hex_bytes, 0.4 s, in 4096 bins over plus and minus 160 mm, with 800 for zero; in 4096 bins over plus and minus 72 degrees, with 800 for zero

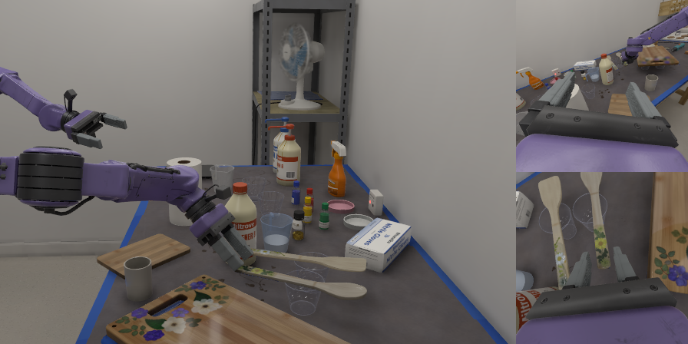R -31 486 917, 65 71 -27, -38 0 -92, 42. L -409 293 1275, 89 12 -43, -45 35 -83, 94. Camera 1391, 0 30 95, 100 -1 0

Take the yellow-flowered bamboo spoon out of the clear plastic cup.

7F77F79008008008008DD800800800800800800000
